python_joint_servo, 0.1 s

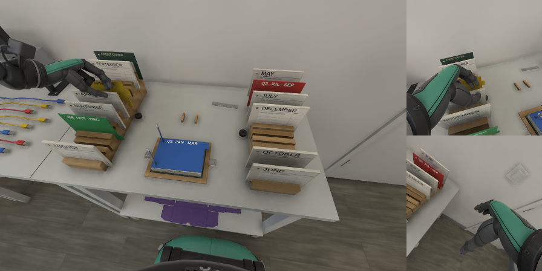R joints 116 105 -84 126 -93 76 -159, 404 -404 258, 1 1 -100, 100 0 1, 96, tips 15 -12 123, 21 106 124, 4 106 125, -13 107 122, -28 104 102. L joints 72 99 -72 114 105 -28 19, 496 357 160, 18 -48 -86, -98 -9 -15, 17, tips 15 -31 124, 24 -63 125, 6 -63 125, -10 -40 66, -22 -39 59. Torso joints 223. Base. Head 8 45. Camera 143 11 464, 59 10 -80, 14 -99 -2
right.servo_j([2.021, 1.838, -1.461, 2.199, -1.622, 1.324, -2.766])
right.gripper.move(0.096)
right.move_thumb(0.015, -0.012, 0.123)
right.move_index(0.021, 0.106, 0.124)
right.move_middle(0.004, 0.106, 0.125)
right.move_ring(-0.013, 0.107, 0.122)
right.move_little(-0.028, 0.104, 0.102)
left.servo_j([1.250, 1.735, -1.251, 1.998, 1.830, -0.493, 0.338])
left.gripper.move(0.017)
left.move_thumb(0.015, -0.031, 0.124)
left.move_index(0.024, -0.063, 0.125)
left.move_middle(0.006, -0.063, 0.125)
left.move_ring(-0.010, -0.040, 0.066)
left.move_little(-0.022, -0.039, 0.059)
torso.move(0.223)
base.move(0.000, 0.000, 0.000)
head.move(0.139, 0.785)

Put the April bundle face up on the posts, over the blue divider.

left.servo_j([1.227, 1.726, -1.277, 1.995, 1.821, -0.443, 0.325])
left.move_thumb(0.015, -0.032, 0.124)
left.move_little(-0.021, -0.039, 0.059)
head.move(0.140, 0.784)
